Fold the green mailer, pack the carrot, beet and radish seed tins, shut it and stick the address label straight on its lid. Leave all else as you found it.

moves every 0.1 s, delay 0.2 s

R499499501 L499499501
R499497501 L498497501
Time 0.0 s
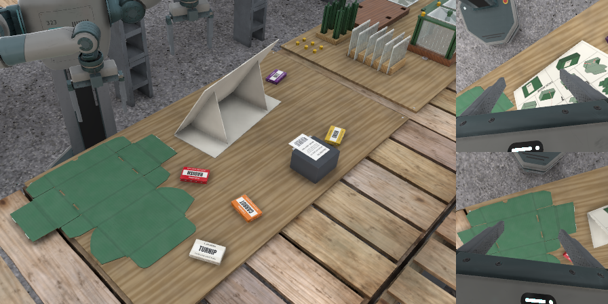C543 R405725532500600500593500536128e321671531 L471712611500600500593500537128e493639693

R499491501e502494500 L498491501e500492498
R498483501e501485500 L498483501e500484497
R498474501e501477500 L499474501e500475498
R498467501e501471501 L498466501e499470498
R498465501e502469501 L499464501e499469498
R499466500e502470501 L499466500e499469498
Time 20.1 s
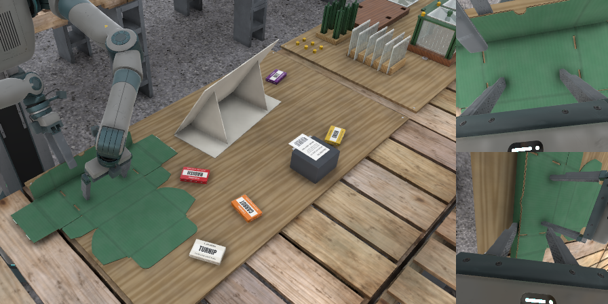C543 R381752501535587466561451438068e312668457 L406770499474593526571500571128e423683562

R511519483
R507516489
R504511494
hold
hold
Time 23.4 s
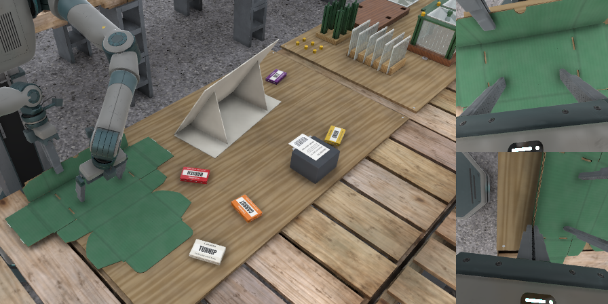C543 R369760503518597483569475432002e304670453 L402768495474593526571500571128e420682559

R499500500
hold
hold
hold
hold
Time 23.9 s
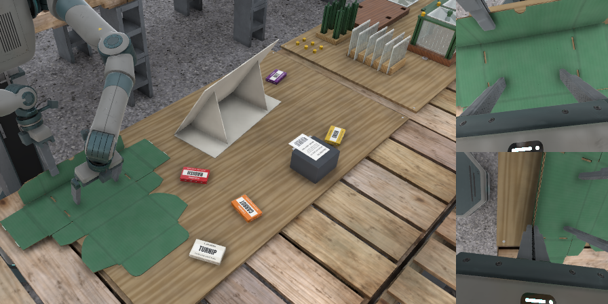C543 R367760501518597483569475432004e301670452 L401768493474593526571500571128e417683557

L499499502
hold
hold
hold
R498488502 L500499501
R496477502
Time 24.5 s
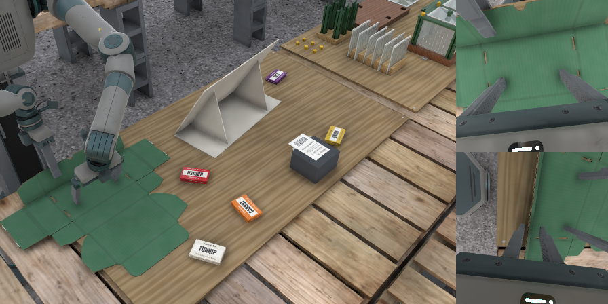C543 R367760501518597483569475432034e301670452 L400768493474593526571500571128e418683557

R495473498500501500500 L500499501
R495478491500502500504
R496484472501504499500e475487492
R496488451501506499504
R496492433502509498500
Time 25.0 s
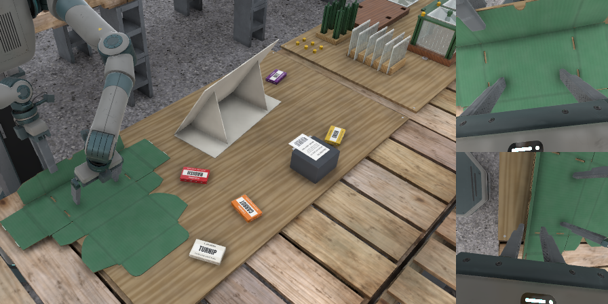C543 R366753499518597483568475431038e299666451 L401768492474593526571500571128e417683557

R497494422502511497510
R505496418504517496500 L500500501498499498500
R515497419505523494514e471506494 L500500502496499495500
R528499426506531492500e491510498 L500499502491500490500
R539501434507537490514e507512501 L500498503487500486500
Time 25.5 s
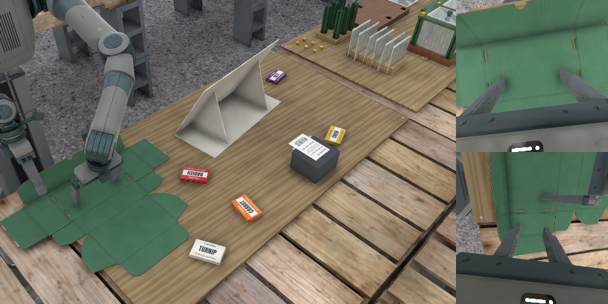C543 R366750473518597484556476421065e282664447 L401769492475593526570500571128e418683557

R546502441507540489500e518515503 L500498503482500482500
R549503446508542489514e528516505 L499499502479500480500
R552505453508543489500e535518508 L498499502478500479500e518471520
R556507460508543489515 L498499502478501479500
R560512470508543489500 L498498502479501480500
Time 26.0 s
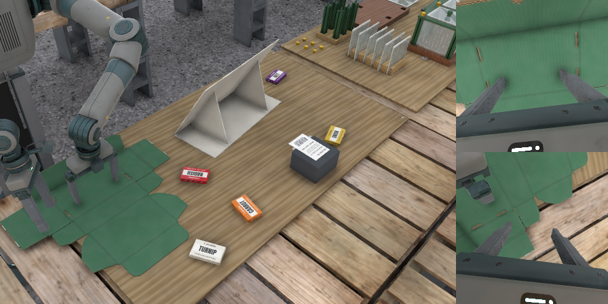C543 R381751448522596484510482402094e282667446 L401769492496600507570498571128e426675565

R564515479508543488514 L498499502481501483500
R566520487508543488500 L498500502485501487500e500491500
R566523492507542489505 L498502502490500492500
R556526497506535491500 L499504502495500495500
R543528499504526493500 L499505502
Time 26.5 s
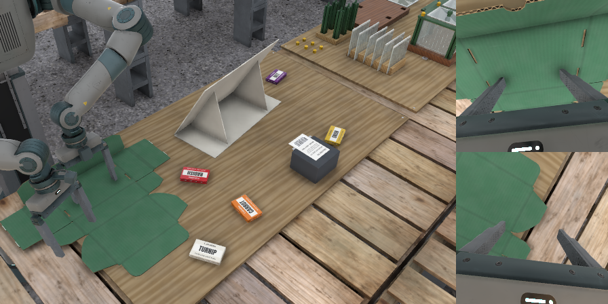C543 R404757436526595482453496412128e300675452 L401769493520596481570499571128e429666569

R526524501502516495500 L499506502499500499500
R514519502 L499506501
R506516503 L499508501
R502515502 L499510501
R501513501 L499512501
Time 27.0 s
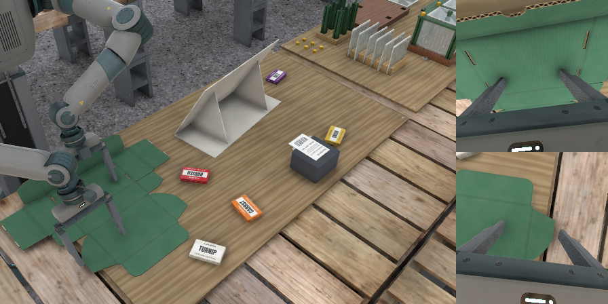C543 R417766435527594479430504429128e316683461 L400770493523595478570500571128e429666568

R501510501 L499513501
R500507501
hold
R502501502
R505500504
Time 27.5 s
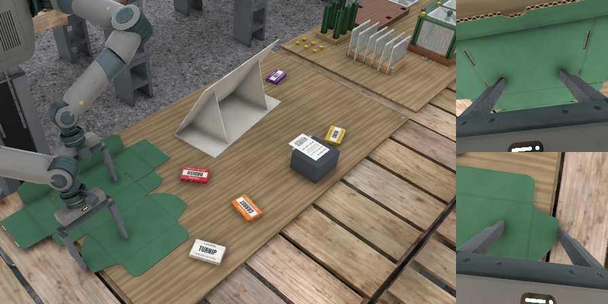C543 R418770436527594479430505429128e317687462 L400770493523595478570500571128e429667568

R506499506
R506499506
R506495506501500499500
R506490506502500497500
R505486507504500495500
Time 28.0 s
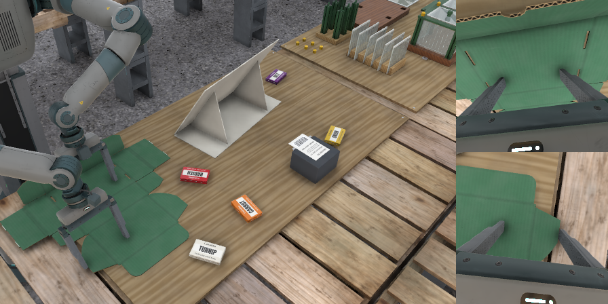C543 R418770436527594478429504429128e318687463 L400770493523595478570500571128e429667568

R505483507506500494500
R505480507508499492500
R506478508510499491500
R506476508511499489500
R506476509512500488500
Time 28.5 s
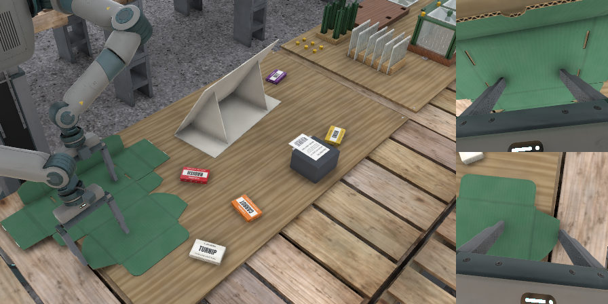C543 R419765436532593483430511430128e316685461 L401770493523595478570500571128e429667568

R506476509514500487500
R506478508514500487500
R505483507511500490500
hold
hold
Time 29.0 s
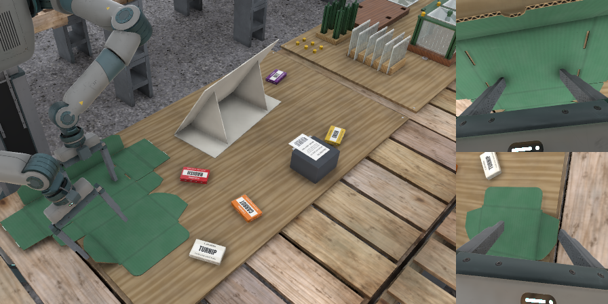C543 R420757438546589497433532433128e308686456 L401770493523595478570500571128e429667568

hold
R502499503
hold
R501500502
R499504500497499503500 L500514501
R497507498493499507500 L500515501
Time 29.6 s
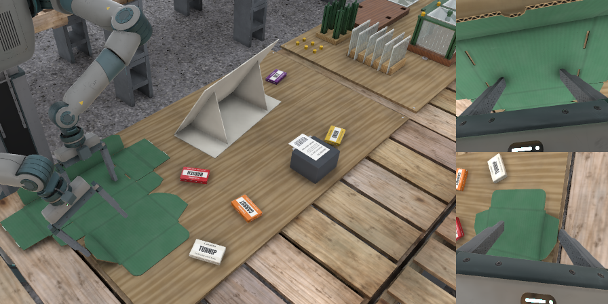C543 R421755439549587500434536434128e305686455 L401770493523595478570500571128e429667568

R496510496489499511500
R495511494487500513500
R495514494486500514500
R494517493487500513500
R495522494489500511500
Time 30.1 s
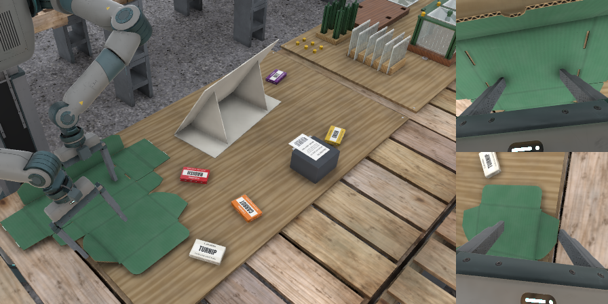C543 R420757438541591492432524431128e309684457 L401770493523595478570500571128e429667568

R497526495492500508500
R498527497
R499524498
R499518499
R500512499
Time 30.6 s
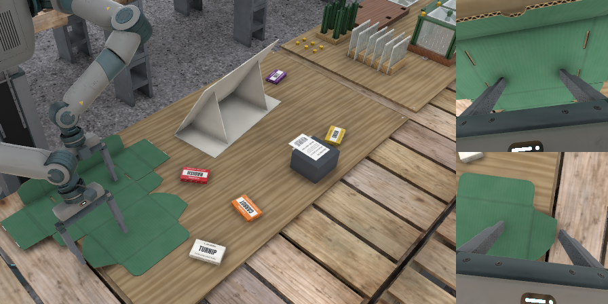C543 R418765436528594480430506429128e317685461 L401770493523595478570500571128e429667568

R500507500
hold
R502501503
R505500505
R507499507
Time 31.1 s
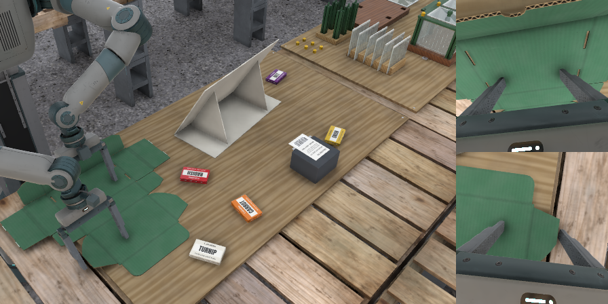C543 R418770436527594479430505429128e318687463 L401770493523595478570500571128e429667568

R507499507
R506495506501500499500
R505491505502500498500
R504488505504500496500
R504485504506500494500
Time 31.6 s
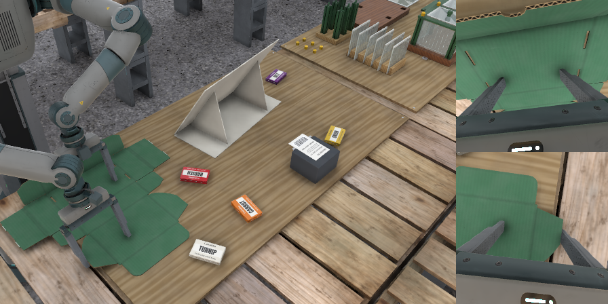C543 R420770437527594479430504429128e319687463 L401770493523595478570500571128e429667568

R503482504508500492500
R503480503509500491500
R503478503510500490500
R503477503511500489500e481497488
R503476502512500488500
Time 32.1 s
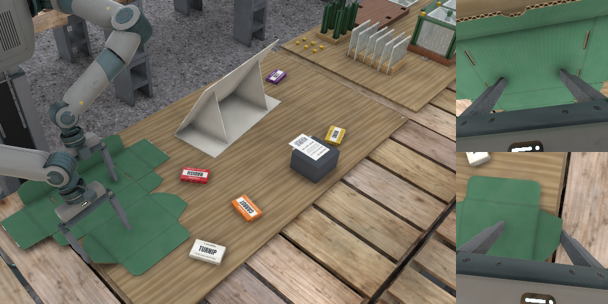C543 R421764438534593486430515430128e315686461 L401770493523595478570500572128e429667568

R503477503512499488500
R502483502509500491500
hold
R501496501503500498500
hold
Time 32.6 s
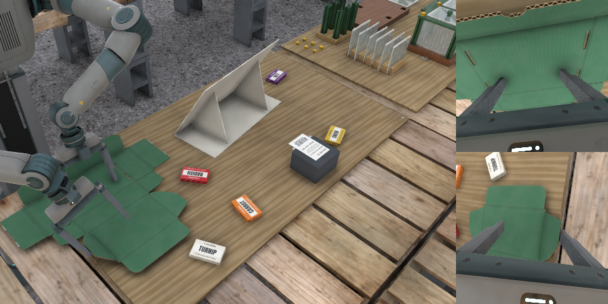C543 R422756439547588499434534433128e307686456 L401770493523595478570500572128e429667568

R501499500
hold
R499500499501500499500
R493500492505499494500
R485501485511499489500
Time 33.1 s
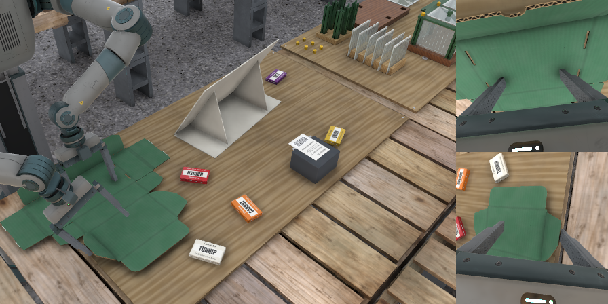C543 R422755440549587501435537434128e306686456 L401770493523595478570500572128e429667568

R481506481515500486500
R481511481516500484500
R487511485515500485500
R491509490513500486500
R497505496510500489500
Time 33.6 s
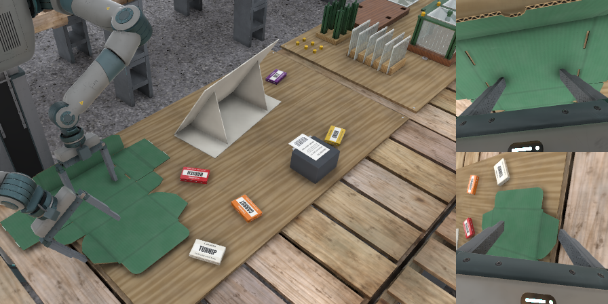C543 R417756435559580512441553440128e297693453 L401770493523595478570500572128e429667569

R500502500508500492500
R503497504510500490500
R505494508514500487500
R505492511518500483500
R506490513521500480500
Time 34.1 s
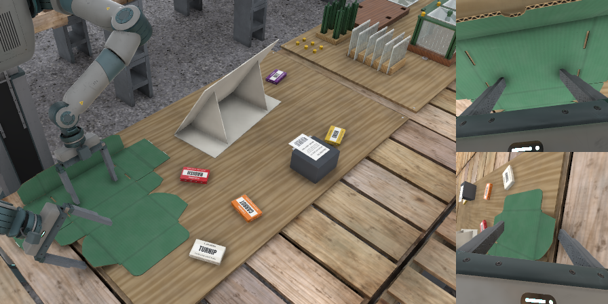C543 R416758433570567523450570448128e292702454 L401770493523595478570500572128e429667568

R508490514520500481500
R509491515517501483500
R512491517513500487500
R513491518509500491500
R515489520
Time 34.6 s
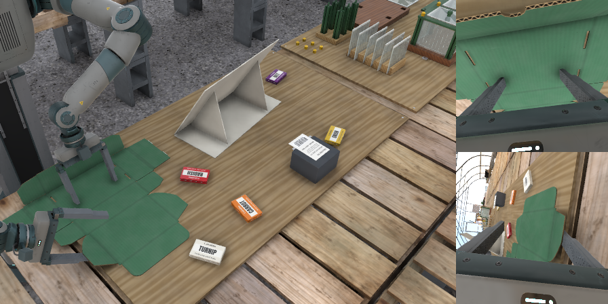C543 R418754438583542536469589468128e291714459 L401770493523595478570500571128e429667569

R515489522502500496491
R505490523497497492500
R493492522493493486487
R483493520489490482500
R476494520487487479470
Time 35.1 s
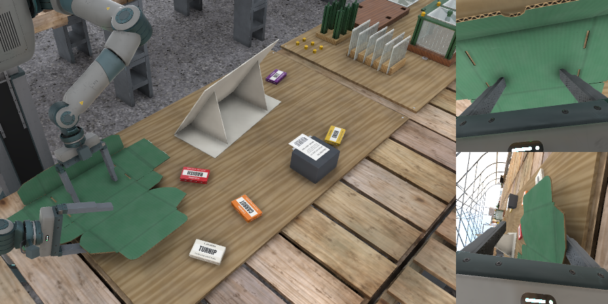C543 R422751445586532539477594474119e291718461 L401770493523595478570500572128e429667568

R466497525485480478500
R459502530482474479484
R459507529481471483500
R465510526480472487484
R471510521480474490500
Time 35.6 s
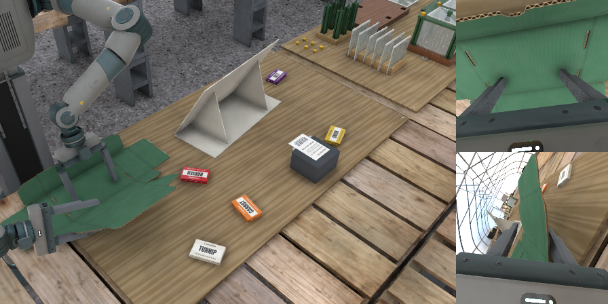C543 R413749453584518551508589455065e286726464 L401770493523595478569500572128e429667569

R475512519480476491495
R478511517479479491500
R481510515479482491495
R483508514478483491500
R482510514478484492494
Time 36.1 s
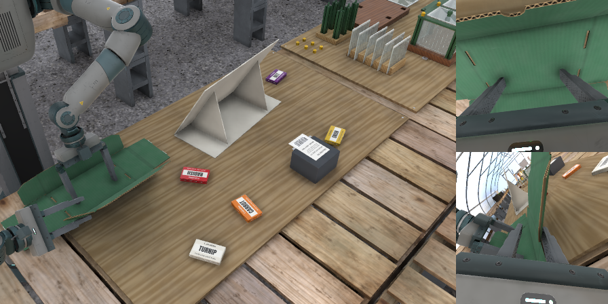C543 R402753461566523571539571441045e290723464 L401770493523595478570500572128e429667568

R484509512477486491500
R487506510477488489495
R489505509477489488500
R489504508477490487489
R488504506475493484500
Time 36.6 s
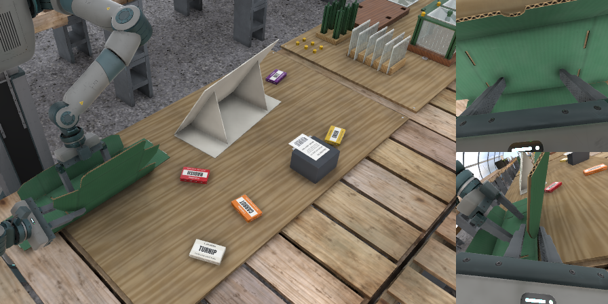C543 R396755466556537574559545433031e287721462 L401770493523595478570500572128e429667568

R487504505474495482494
R491503500478498485496
R495502496485499490492
R499501495493500495483
hold
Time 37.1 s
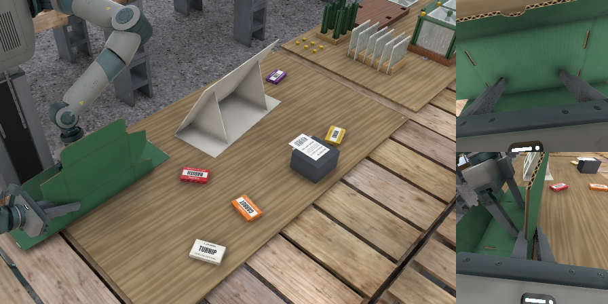C543 R392756468558548565571508430017e276723460 L401770493523595478570500572128e429667568

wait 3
R499501498
R499503498
R499506498
hold
hold
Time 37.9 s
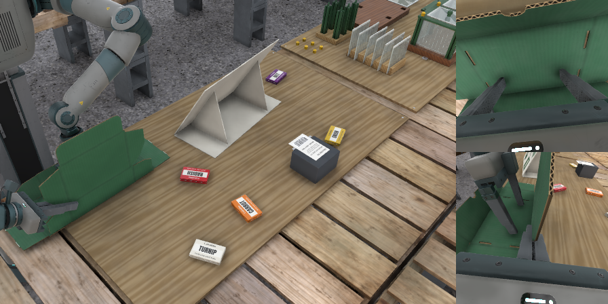C543 R392757467560550562572501430002e274723460 L400770493523595478570500572128e429667568

hold
L500510501501500501500
L500505501
L500500501
L500494501e499494499
L500486501
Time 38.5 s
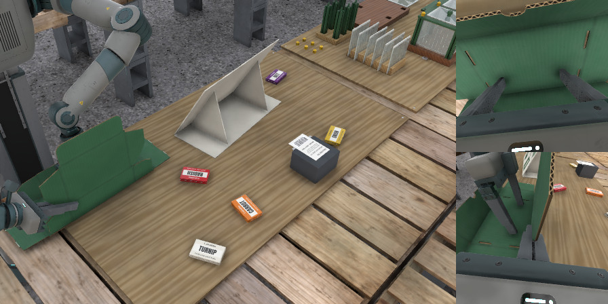C543 R392757467560550562572501430002e274723460 L400770493523595478570500572128e429667568

L502477503499500501500e503481505
L513473514494501508500e523481533
L527474526489501516460e544488568
R499507500 L539478537484502523460e557499600
L546481542481502527460e556511617
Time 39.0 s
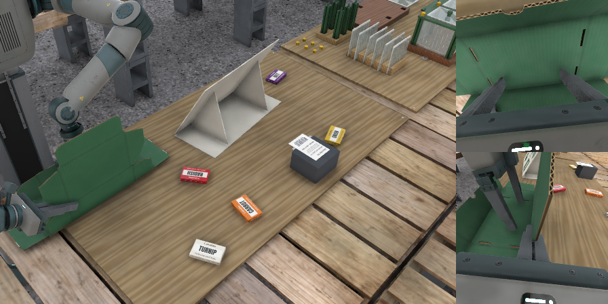C543 R392756467561548563572501430002e274723460 L401765493521595477570502571128e431662571

L549488542480502529460
L549495538480502528465
L551501537482502525465
L556503539486501519500
L558503541492501511485
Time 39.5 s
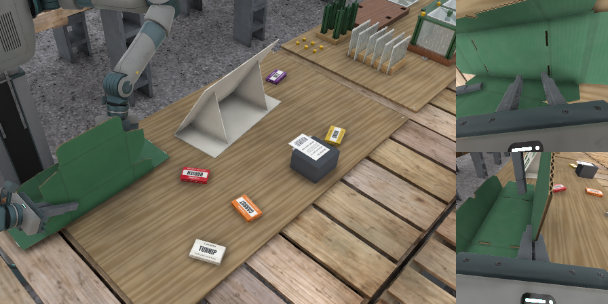C543 R393757467560549563572501430002e274723460 L417759508488589457565540565044e450666611

L555501539499501503500e501513546
Re502501501 L547500532504501497500e500498523
L536499519507500493500
L528500504509500491500
L528499485510500491500
